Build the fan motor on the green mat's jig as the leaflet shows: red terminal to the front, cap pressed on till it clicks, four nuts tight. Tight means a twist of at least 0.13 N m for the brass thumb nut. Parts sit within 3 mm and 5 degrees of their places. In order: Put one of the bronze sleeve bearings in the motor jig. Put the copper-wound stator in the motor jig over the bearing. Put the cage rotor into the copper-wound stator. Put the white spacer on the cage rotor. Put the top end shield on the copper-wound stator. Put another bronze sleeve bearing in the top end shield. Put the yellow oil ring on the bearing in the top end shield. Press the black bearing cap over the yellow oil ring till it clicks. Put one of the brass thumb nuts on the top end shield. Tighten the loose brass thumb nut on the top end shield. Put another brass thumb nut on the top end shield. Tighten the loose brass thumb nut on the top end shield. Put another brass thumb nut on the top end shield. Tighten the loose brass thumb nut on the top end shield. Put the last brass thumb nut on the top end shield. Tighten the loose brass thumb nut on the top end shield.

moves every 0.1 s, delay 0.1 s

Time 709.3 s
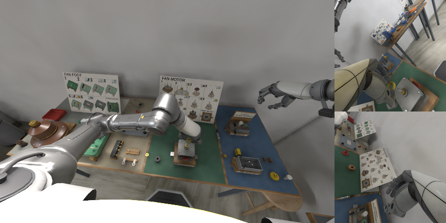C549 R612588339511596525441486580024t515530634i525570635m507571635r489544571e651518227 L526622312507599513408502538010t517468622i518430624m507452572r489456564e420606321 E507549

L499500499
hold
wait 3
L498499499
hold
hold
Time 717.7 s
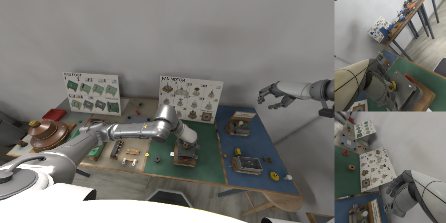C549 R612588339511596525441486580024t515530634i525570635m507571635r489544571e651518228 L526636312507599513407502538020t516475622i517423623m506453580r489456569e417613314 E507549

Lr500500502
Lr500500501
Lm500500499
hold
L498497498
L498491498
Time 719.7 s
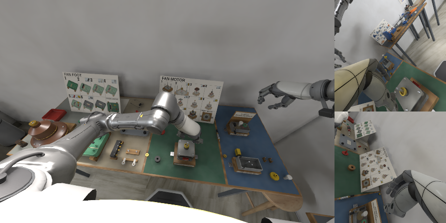C549 R612588339511596525441486580024t515530634i525570635m507571635r489544571e651518227 L526620312507599513408502538023t515476622i517422623m507453580r489456571e420605322 E507549

L499500499499497500500
L499500500497493500500
L499500499496489501500
L499500499495486501500
L499500499494484501500
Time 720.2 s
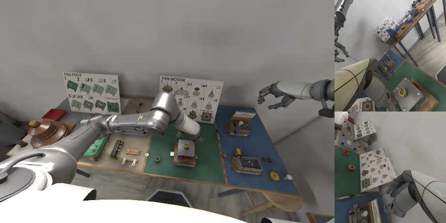C549 R612588339511596525441486580024t515530634i525570635m507571635r489544571e651518227 L525621312504600508403502524023t515477622i517422623m507453580r489456571e420607320 E507549

L499501500494483502500
L499506499495484502500e507513491
L499512499496486502500e505515488
L499521499498492501500e500516485
L499528499
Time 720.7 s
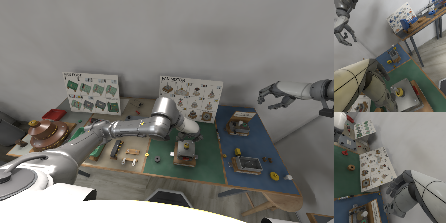C549 R612588339511596525441486580024t515530634i525570635m507571635r489544571e651518228 L525626312500600500400500499023t515477622i517422623m507453580r489456571e422614315 E507549

L499528499
L499523499
L499516499500500500500
L499509499
hold
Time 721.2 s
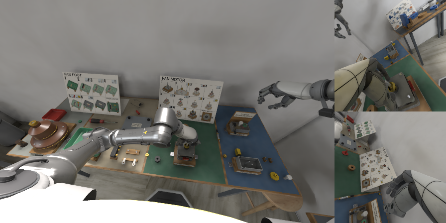C549 R612588339511596525441486580024t515530634i525570635m507571635r489544571e651518228 L526636312500600500400500499023t515477622i517422623m507453580r489456571e419619309 E507549

hold
hold
Lt500497500i500503500
Lt501495500i501504500
Li501504500
Lt500496500i500504500
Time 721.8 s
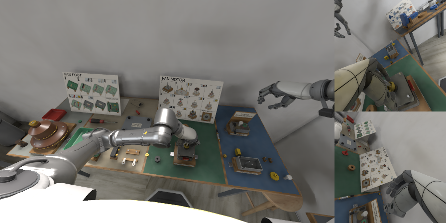C549 R612588339511596525441486580024t515530634i525570635m507571635r489544571e651518228 L525637312500600500400500499017t516472622i518426623m507453580r489456571e419619309 E507549

Lt501496501i500504501
Lt501496500i500504500
Lt501496500i501505500
Lt500498500i500501500
Lt500497499i500503499r500500499
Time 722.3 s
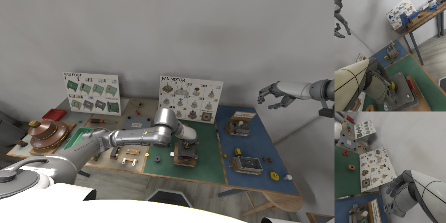C549 R612588339511596525441486580024t515530634i525570635m507571635r489544571e651518228 L525637312500600500400500499011t517468622i518430624m507453580r489456571e419619309 E507549

Lt500496499i500504498m500500497r500500497
Li501505498r500500497
Lt500496499m500500497r500500497
Lt500496499m500500497r500500497
Lt500496499m500500497r500500497
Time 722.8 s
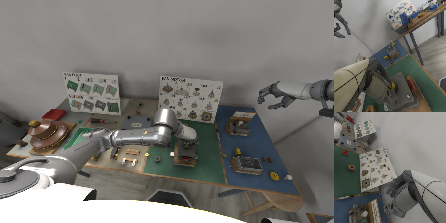C549 R612588339511596525441486580024t515530634i525570635m507571635r489544571e651518228 L525637312500600500400500499010t517468622i518430623m507453576r489456567e419619309 E507549

Lt500496499m500500497r500499497
L499497500
L499494499
L499489499
L499485499m500499499
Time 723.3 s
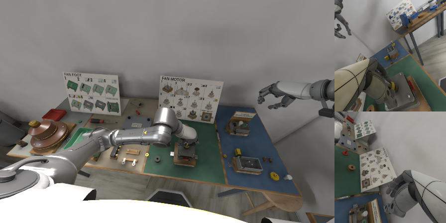C549 R612588339511596525441486580024t515530634i525570635m507571635r489544571e651518228 L525635312500600500400500499010t517468622i518430623m507453573r489455564e420618310 E507549

L499481499
L499479499
L499481499
L499484499
L499488499
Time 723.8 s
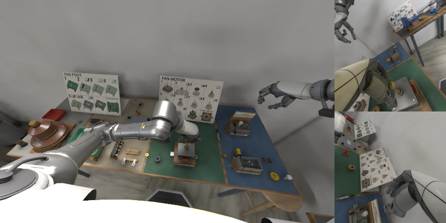C549 R612588339511596525441486580024t515530634i525570635m507571635r489544571e651518228 L525625312500600500400500499011t517468622i518430623m507452572r489455564e422614315 E507549

L499492499
L499495500
hold
hold
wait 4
L499499498504500500500
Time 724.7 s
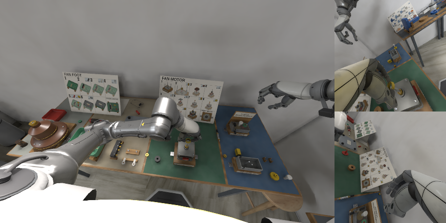C549 R612588339511596525441486580024t515530634i525570635m507571635r489544571e651518228 L525623312500600500400500499011t517468622i518430623m507452572r489455564e422613316 E507549

L499499497508500500500
L499500497512500499500
L498501497515500499500
L498501496517500499500
L499500496518500499500
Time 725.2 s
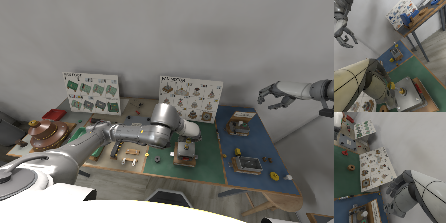C549 R612588339511596525441486580024t515530634i525570635m507571635r489544571e651518228 L525623312501598519400501499011t517468622i518430623m507452572r489455564e423615315 E507549

L500500496516500499500
L499500497513500500500e506510491
L499500498509500500500e506512489
L499500498505500500500
Le502505496
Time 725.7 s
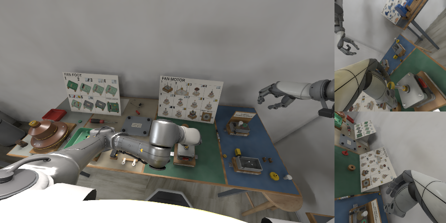C549 R612588339511596525441486580024t515530634i525570635m507571635r489544571e651518228 L525624312502592540400503499011t517468622i518430623m507452572r489455564e426620311 E507549

L499499499501500500500
hold
hold
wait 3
L499502500
L499504500
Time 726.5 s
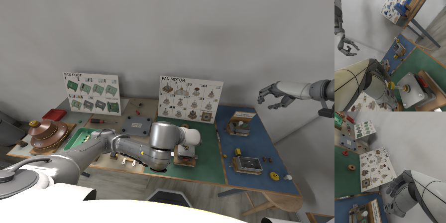C549 R612588339511596525441486580024t515530634i525570635m507571635r489544571e651518228 L526624312502591541400503499011t517468622i518430623m507452572r489455564e426620310 E507549

L499504499
L499503499
L499503499
L499504499
L499505499
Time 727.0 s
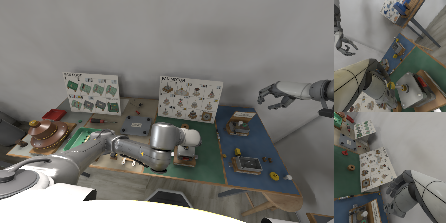C549 R612588339511596525441486580024t515530634i525570635m507571635r489544571e651518228 L526626312502591541400502499011t517468622i518430623m507452572r489455564e425621309 E507549

L499504499
L499502499
hold
hold
hold
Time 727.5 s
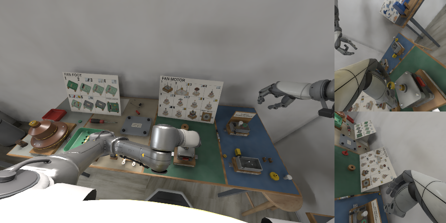C549 R612588339511596525441486580024t515530634i525570635m507571635r489544571e651518228 L526628312502591541400502499011t517468622i518430623m507452572r489455564e425622308 E507549

L499506499
L499512499
L498515499
L499514499
L499511499
